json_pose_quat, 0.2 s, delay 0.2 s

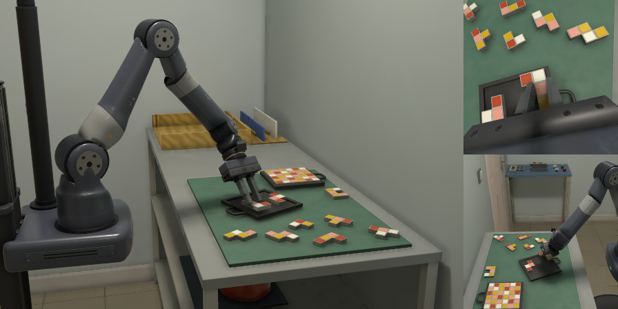R 515 26 59, 27 -56 -79, -90 -44 0, 23. Base. Camera 170 -1378 588, 19 94 -27, 98 -20 -1
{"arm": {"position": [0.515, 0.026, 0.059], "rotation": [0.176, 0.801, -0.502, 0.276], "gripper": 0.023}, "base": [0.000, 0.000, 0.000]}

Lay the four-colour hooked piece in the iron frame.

{"arm": {"position": [0.515, 0.026, 0.046], "rotation": [0.176, 0.801, -0.502, 0.274], "gripper": 0.000}}
